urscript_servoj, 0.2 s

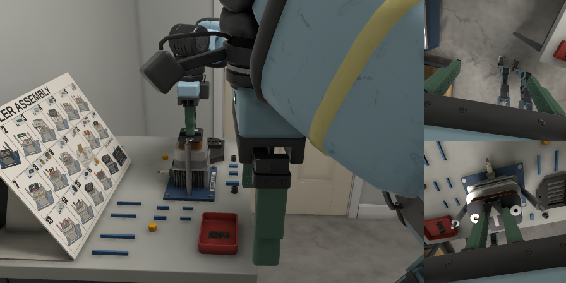R joints 120 48 -83 101 94 -99 56, 512 -252 155, 1 0 -100, -4 -100 0, 25. L joints 130 57 -71 113 -69 115 -118, 411 287 282, 0 0 -100, 0 -100 0, 110. Torso joints 416. Base. Camera 452 575 471, 1 -92 -39, -100 -1 0
servoj([2.0952, 0.8323, -1.4495, 1.7553, 1.6481, -1.7276, 0.9688]) # right
rq_move(197) # right
servoj([2.2748, 0.9914, -1.2359, 1.9654, -1.2022, 2.0086, -2.0604]) # left
rq_move(0) # left
set_torso([0.416])
set_base([0.000, 0.000, 0.0000])

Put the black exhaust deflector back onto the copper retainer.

servoj([2.0864, 0.8339, -1.4522, 1.7589, 1.6411, -1.7200, 0.9694]) # right
rq_move(254) # right
set_base([0.000, 0.000, -0.0005])
